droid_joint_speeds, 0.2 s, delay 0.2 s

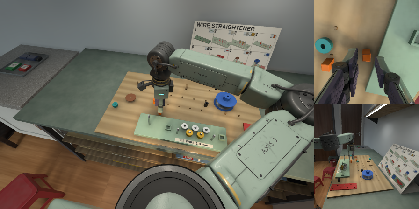R joints 51 98 -83 124 -79 91 -31, 610 85 832, 0 0 -100, -96 -27 0, 26. Torso joints 592. Base. Camera 231 16 1316, 62 13 -77, 21 -98 0

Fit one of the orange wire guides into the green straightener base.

[0.00, -0.04, -0.09, 0.02, -0.09, -0.05, 0.01, 0.79, 0.000, 0.000, 0.000, 0.00]
